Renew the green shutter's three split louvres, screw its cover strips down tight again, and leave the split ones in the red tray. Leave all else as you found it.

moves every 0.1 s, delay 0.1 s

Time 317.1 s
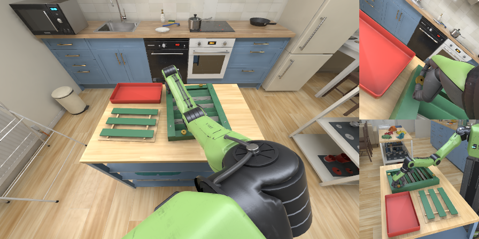C552 R483629418500600500491500600010t518530606i517565608m507544571r490541564e517595329 E465552

Rt498505498i502494498
Rt497505498i503494498
Rt496506498i504494498
Rt496507498i505493497
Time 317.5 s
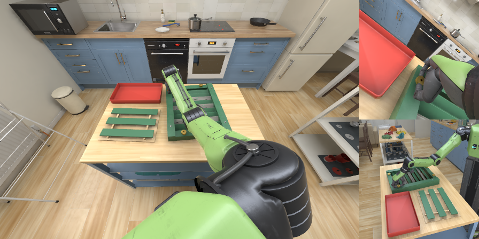C552 R483628418500600500491500600010t514530606i520564608m507544571r490541564e517595329 E465552

Rt496507498
Rt497508498i503493498
Rt498508498i502493498
Ri501493498
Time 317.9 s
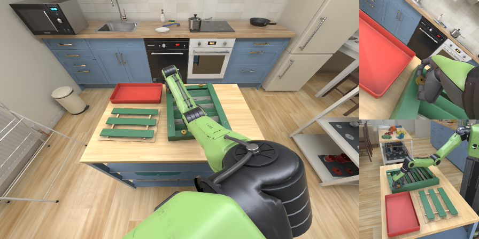C552 R483629418500600500491500600006t508533606i527561608m507544571r490541564e517596329 E465552

Rt497500500i503500500
Rt496497500i503503500
Rt497497500i502504500
Rt503497500i498505500
